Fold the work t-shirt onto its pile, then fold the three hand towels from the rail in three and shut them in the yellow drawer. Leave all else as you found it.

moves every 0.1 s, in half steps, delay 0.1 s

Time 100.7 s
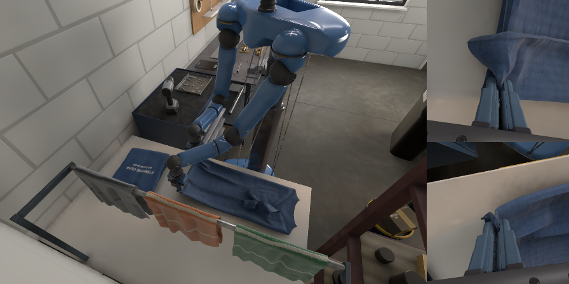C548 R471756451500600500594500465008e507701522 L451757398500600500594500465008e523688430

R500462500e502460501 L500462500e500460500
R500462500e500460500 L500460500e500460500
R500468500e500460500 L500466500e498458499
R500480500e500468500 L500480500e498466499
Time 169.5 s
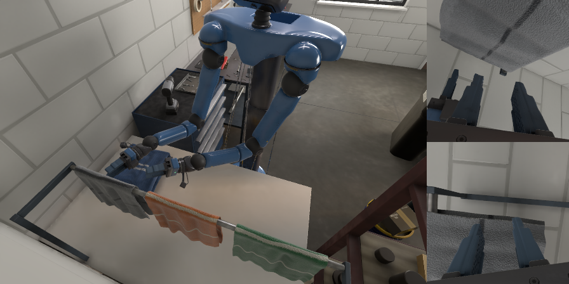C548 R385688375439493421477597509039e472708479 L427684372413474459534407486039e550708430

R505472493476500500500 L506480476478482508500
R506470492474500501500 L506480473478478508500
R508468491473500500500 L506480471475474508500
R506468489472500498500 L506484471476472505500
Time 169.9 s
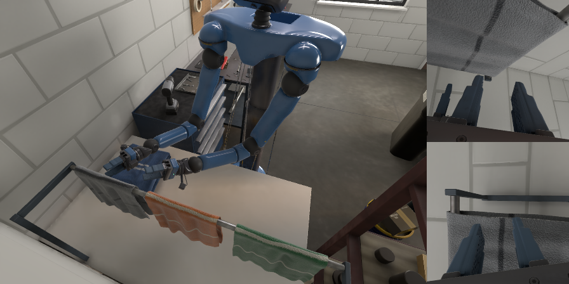C548 R386683373439480423477597493039e472708478 L428680367420463453540408505039e548707429

R505472490473500500500 L506486471477472504500
R506476489473500500500 L506490471479470503500
R508478491475500498500 L506492471480468501500
R505478490475500498500 L506492471482468500500
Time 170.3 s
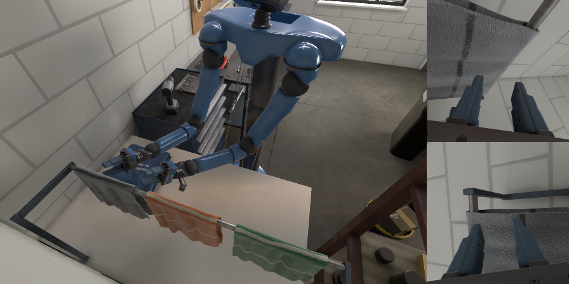C548 R387677371439465429478594472039e472706475 L430677361433451445539413530039e542703426

R503482492476500497500 L506494473483468499500
R503486492479500497500 L507496478486470496500
R503488492482500497500 L507496483489474496500
R503490495486500499500 L505494488492480499500
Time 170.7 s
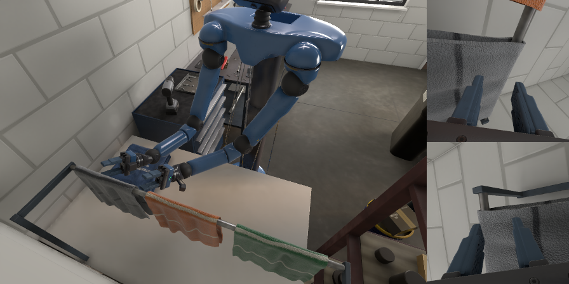C548 R388672369438453438480587454039e471704470 L431675354448443436526418551039e534697423

R503492497490500501500 L505496490494486500500
hold
R500500500499500498500
hold
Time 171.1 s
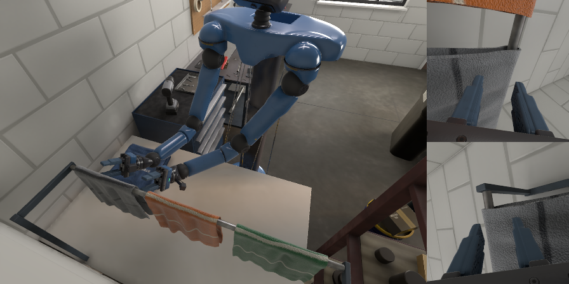C548 R388671368438449441480584449039e470703468 L432675353453441434521420556039e532695423

hold
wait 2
L499498498
L497498500
hold
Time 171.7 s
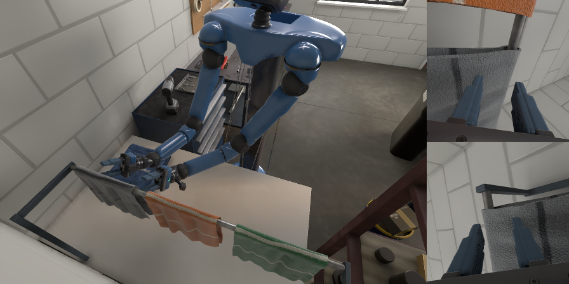C548 R388671368437450441481584449039e470703468 L432675353453441434522420556039e531695423

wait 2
L501502502
R500508500e500510500 L501510502e501510502
R500522500e500524500 L500520500e500524500
R500534500e500536500 L500532500e500536500
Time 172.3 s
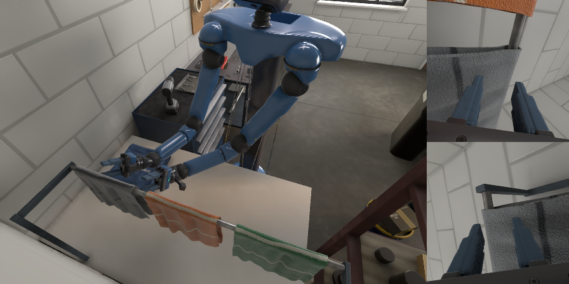C548 R388672368437450441481584449039e470703468 L432676353453441434522420556039e531695423

R500542500e500540500 L502542499e500540500
R500552500e500542500 L500552500e499538498
R500550500e500542500 L500550500e497538500
R501542502e500542500 L500544500e499540498
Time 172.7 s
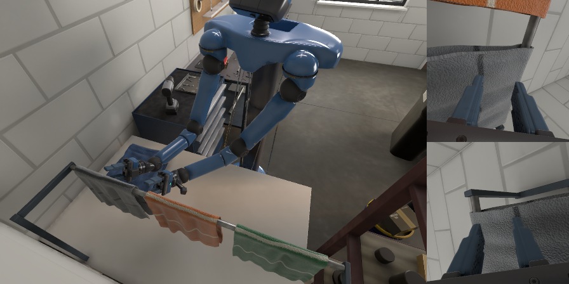C548 R388682368437450441481584449039e470712468 L432685353453441434521420556039e531704422

R501538502e500542500 L500540500e500542500
R500540500e500542500 L500538500e501542502
R500540500e500542500 L500538500e501542502
R500538500e500542500 L501540502e501542502
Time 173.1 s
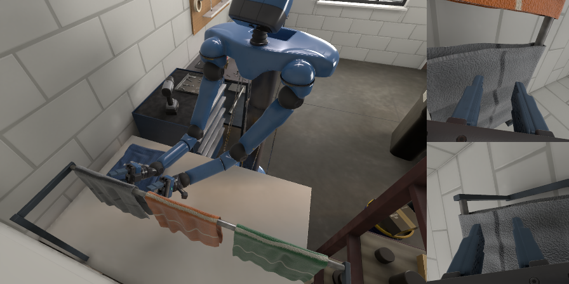C548 R388691368437450441481584449039e470721468 L431695353453441434522420556039e531713422

R500542500e500542500 L501542502e501542502
R500540500e500542500 L500540500e500542500
R501540502e500542500 L500540500e500542500
R501540502e500542500 L502540499e500542500
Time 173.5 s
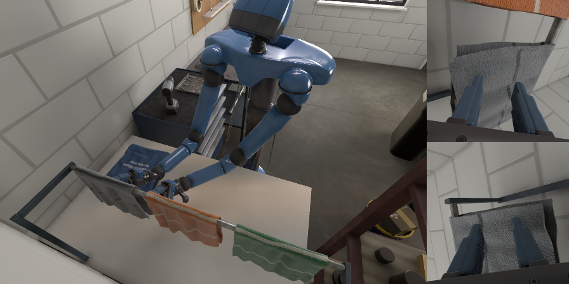C548 R388701368437450441481584449039e470731468 L431704353453441434522420556039e531722422

R500540500e500542500 L503540500e501542502
R500534500e500540500 L500536500e501542502
R500524500e500538500 L500524500e501540502
R501512502e500522500 L500510500e501524502
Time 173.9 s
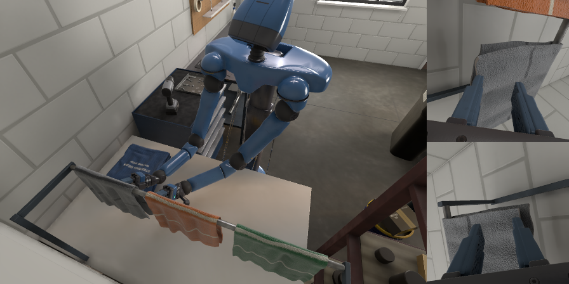C548 R388710368437450441481584449039e470742468 L432714353453441434522420556039e531734422

hold
hold
hold
hold
